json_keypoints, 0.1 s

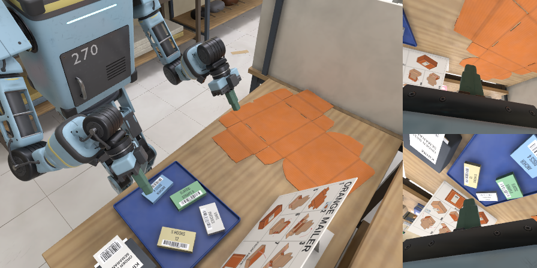R 518 -214 968, 55 0 -83, -64 64 -43, 0. L 517 209 971, 56 -1 -83, 1 100 0, 0. Base. Camera 865 -423 1582, -43 54 -73, 78 62 0
{"right": {"points": [451.4, -213.5, 1068.2, 524.2, -220.5, 972.5, 511.4, -207.6, 963.9]}, "left": {"points": [450.2, 209.5, 1070.6, 517.3, 218.6, 971.0, 517.0, 198.6, 971.0]}, "base": [0.0, 0.0, 0.000]}

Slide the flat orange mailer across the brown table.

{"right": {"points": [451.8, -213.1, 1068.1, 524.5, -220.1, 972.4, 511.8, -207.3, 963.8]}, "left": {"points": [450.5, 209.9, 1070.3, 517.6, 219.0, 970.7, 517.4, 198.7, 970.8]}, "base": [3.5, 30.3, -0.023]}
